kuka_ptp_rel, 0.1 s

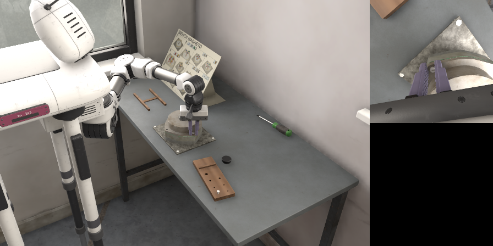R joints -53 98 80 126 78 94 48, 616 -70 71, 0 0 -100, -86 52 0, 14. Torso joints 578. Base. Camera -118 -1211 1065, 42 70 -57, 85 -52 0

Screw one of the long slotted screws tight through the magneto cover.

PTP_REL {A1 -0.07, A2 1.22, A3 0.72, A4 -0.31, A5 -0.64, A6 -1.18, A7 -12.56}
GRIP(24.2)
